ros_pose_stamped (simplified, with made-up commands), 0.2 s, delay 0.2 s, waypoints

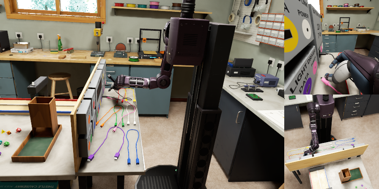R 443 -340 74, 60 -30 -74, -36 -93 9, 9, tips 13 24 104, 13 54 104, 6 36 62, -8 34 55, -18 33 50. Base. Camera 355 1063 611, -9 -92 -38, -100 8 6
pose: {position: {x: 0.4429, y: -0.3397, z: 0.0742}, orientation: {x: 0.920, y: -0.157, z: 0.342, w: 0.107}}
gripper: {position: 0.0089}
thumb: {thumb_x: 0.0128, thumb_y: 0.0239, thumb_z: 0.1040}
index: {index_x: 0.0131, index_y: 0.0545, index_z: 0.1045}
middle: {middle_x: 0.0057, middle_y: 0.0364, middle_z: 0.0622}
ring: {ring_x: -0.0083, ring_y: 0.0340, ring_z: 0.0551}
little: {little_x: -0.0180, little_y: 0.0328, little_z: 0.0498}
base: {forward: 0.0000, left: 0.0000, turn_left: 0.000}

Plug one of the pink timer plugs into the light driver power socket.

pose: {position: {x: 0.4435, y: -0.3390, z: 0.0374}, orientation: {x: 0.920, y: -0.157, z: 0.342, w: 0.106}}
gripper: {position: 0.0116}
thumb: {thumb_x: 0.0129, thumb_y: 0.0214, thumb_z: 0.1048}
index: {index_x: 0.0132, index_y: 0.0569, index_z: 0.1052}
middle: {middle_x: 0.0056, middle_y: 0.0365, middle_z: 0.0615}
ring: {ring_x: -0.0083, ring_y: 0.0338, ring_z: 0.0560}
little: {little_x: -0.0176, little_y: 0.0328, little_z: 0.0492}
base: {forward: 0.0000, left: -0.0007, turn_left: 0.000}
